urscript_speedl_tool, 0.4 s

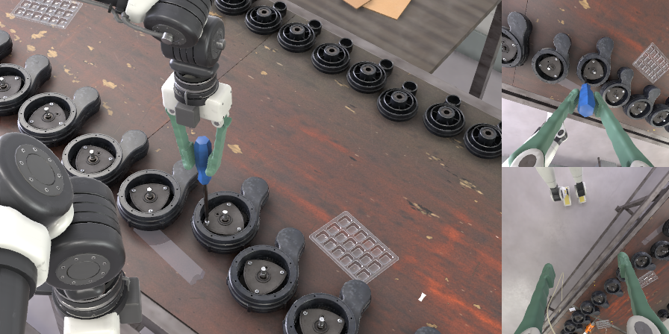R -129 836 416, 0 100 0, -12 0 99, 124. L -49 1046 890, 4 100 -8, 92 -7 -38, 23. Camera 1241, 2 77 64, 100 -3 0

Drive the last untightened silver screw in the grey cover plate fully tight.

speedl(in_tool([0.000, 0.000, 0.000, 0.00, 0.00, 0.00]), a=5) # right
rq_move(0) # right
speedl(in_tool([0.003, -0.008, 0.000, 0.01, 0.00, 1.86]), a=5) # left
rq_move(255) # left
